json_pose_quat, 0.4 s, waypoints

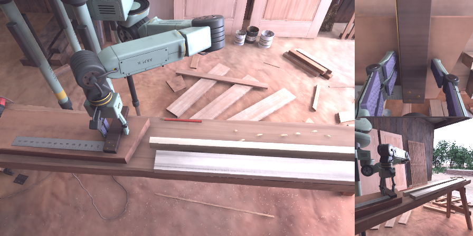R 226 -419 65, 3 2 -100, 100 -2 3, 56. Camera 455 -812 646, -5 61 -79, 100 7 0
{"arm": {"position": [0.226, -0.419, 0.065], "rotation": [0.003, 0.714, 0.700, 0.017], "gripper": 0.056}}

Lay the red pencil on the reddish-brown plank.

{"arm": {"position": [0.239, -0.413, 0.104], "rotation": [0.004, 0.745, 0.667, 0.016]}}
